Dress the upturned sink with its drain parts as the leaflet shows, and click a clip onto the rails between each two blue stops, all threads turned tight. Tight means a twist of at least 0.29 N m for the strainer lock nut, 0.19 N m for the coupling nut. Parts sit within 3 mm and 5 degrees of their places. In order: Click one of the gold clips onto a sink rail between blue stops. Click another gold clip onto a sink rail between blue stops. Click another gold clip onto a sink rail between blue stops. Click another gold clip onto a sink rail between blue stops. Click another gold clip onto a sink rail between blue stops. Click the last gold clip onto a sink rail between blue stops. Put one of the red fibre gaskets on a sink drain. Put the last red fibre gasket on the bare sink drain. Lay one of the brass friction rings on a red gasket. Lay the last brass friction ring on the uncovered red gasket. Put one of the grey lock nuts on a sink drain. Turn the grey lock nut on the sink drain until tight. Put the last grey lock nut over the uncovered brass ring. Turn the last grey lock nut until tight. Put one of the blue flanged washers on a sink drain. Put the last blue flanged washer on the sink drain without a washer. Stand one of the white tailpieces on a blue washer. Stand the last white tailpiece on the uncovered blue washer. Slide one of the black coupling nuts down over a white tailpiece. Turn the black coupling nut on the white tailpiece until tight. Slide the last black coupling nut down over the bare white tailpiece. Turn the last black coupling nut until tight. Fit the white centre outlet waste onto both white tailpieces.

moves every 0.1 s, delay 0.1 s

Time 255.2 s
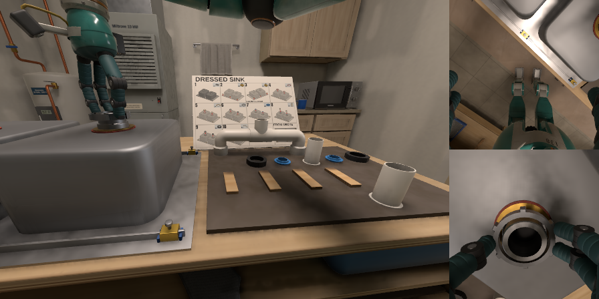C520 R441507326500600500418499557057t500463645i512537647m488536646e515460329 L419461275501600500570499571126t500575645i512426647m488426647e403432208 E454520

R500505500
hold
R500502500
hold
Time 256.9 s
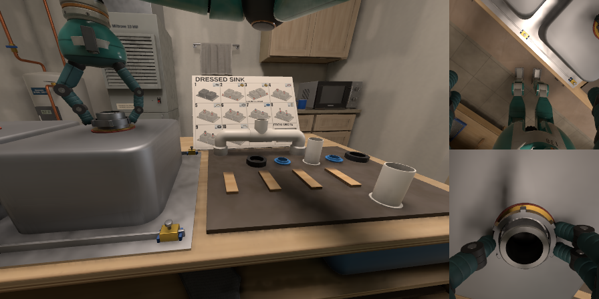C520 R441510326500600500591500541056t500463645i512537647m488536646e515461329 L419461275501600500570499571126t500575645i512426647m488426647e403432208 E454520

R500501499499558500500
R500501499500558500500
R499502499499558500500e500495500
R499501499499558500500
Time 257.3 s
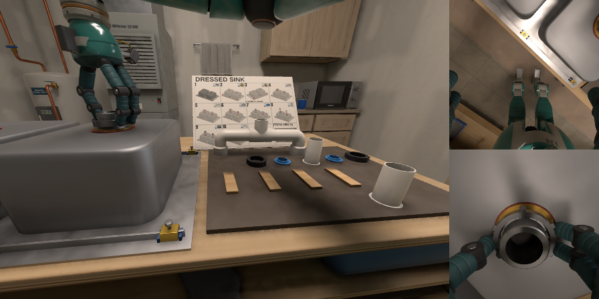C520 R441510326500600500590500456056t500463645i512537647m488536646e515460329 L419461275501600500570499571126t500575645i512426647m488426647e403432208 E454520

R499501499499559500500
R499502499499558499500
R499501499499558499500
R499501499500558500500
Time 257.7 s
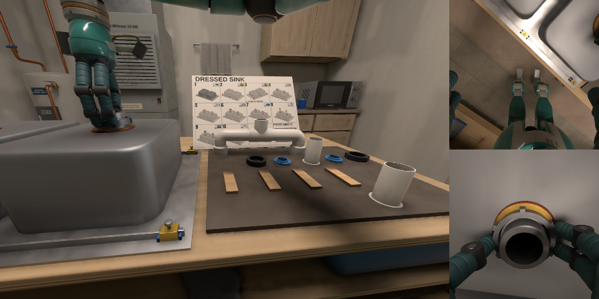C520 R441510326500600500524500403056t500463645i512537647m488536646e515458329 L419460275501600500570499571126t500575645i512426647m488426647e403431208 E454520

R499502499500558500500
R499502499499558500500t500509499i500494499m500493499
R499502499499558500500t500503500i500498500m500498500
R499502499499554500500t500499500i500501500m500501500
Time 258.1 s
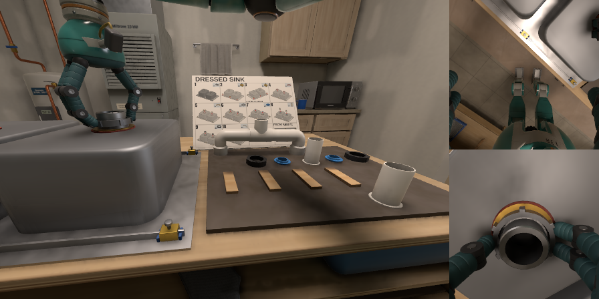C520 R441510326500600500440500420057t500462645i512536647m488536646e515457329 L419460275501600500570499571126t500575645i512426647m488426647e403431208 E454520

R499501499499534500500t500498500i500502500m500503500
R500501500499513500500t500498500i500504500m500504500
R500500500t500497500i500505500m500505500
R500500500500500500500t500495500i500506500m500506500
